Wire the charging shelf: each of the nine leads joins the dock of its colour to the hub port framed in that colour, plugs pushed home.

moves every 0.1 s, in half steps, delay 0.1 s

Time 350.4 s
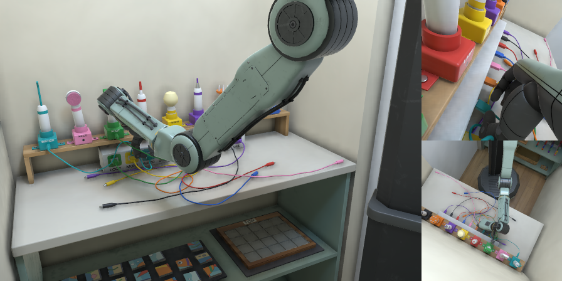C520 R446621540487597520594506535011t522533630i524574630m508553589r487548580e488582458

R514472492503494500500
R512472493503494500500t500503499
R511476494503492500500
R505486496
hold
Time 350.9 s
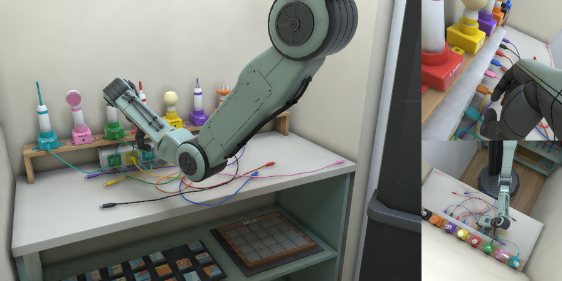C520 R449614538485596521591505542007t522538629i524574630m508553589r487548580e492586455

hold
hold
R496510498500504500500t500497500i499503500
R492518493499508498500
R490522493497508500500
R491522495497508500500
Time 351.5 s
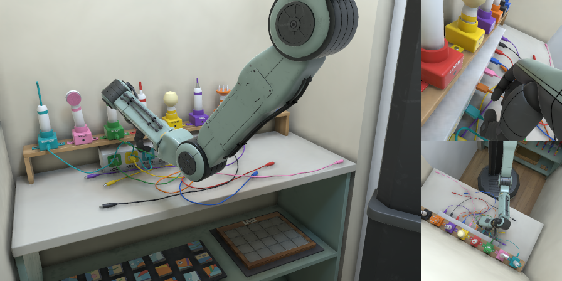C520 R448616537486597521592505539010t522536629i523577630m508553589r487548580e491586455

R491522495497508500500
R491520495497506500500
R495512496499504498500
R499504498
hold
